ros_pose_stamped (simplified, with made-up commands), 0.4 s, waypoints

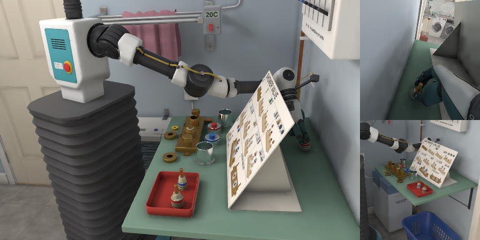R 231 -826 47, 8 -40 -91, -98 -20 0, 12, tips 15 32 124, 24 58 126, 7 60 125, -10 40 60, -21 40 55. Base. Camera -779 -1028 592, 73 53 -43, 56 -83 -7
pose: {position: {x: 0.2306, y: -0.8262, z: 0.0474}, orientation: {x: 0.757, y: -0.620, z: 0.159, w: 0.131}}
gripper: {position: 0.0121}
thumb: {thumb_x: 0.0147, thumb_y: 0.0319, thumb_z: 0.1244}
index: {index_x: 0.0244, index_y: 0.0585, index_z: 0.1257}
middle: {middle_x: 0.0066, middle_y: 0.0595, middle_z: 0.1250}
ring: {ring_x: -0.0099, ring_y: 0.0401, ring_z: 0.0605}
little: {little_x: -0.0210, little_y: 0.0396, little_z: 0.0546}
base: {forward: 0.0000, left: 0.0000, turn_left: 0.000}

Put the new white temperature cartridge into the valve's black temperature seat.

pose: {position: {x: 0.2720, y: -0.7982, z: 0.0774}, orientation: {x: 0.788, y: -0.574, z: 0.171, w: 0.141}}
gripper: {position: 0.0007}
thumb: {thumb_x: 0.0176, thumb_y: 0.0521, thumb_z: 0.1170}
index: {index_x: 0.0223, index_y: 0.0486, index_z: 0.1217}
middle: {middle_x: 0.0060, middle_y: 0.0515, middle_z: 0.1216}
ring: {ring_x: -0.0098, ring_y: 0.0415, ring_z: 0.0568}
little: {little_x: -0.0213, little_y: 0.0407, little_z: 0.0517}
base: {forward: -0.0001, left: 0.0001, turn_left: 0.000}
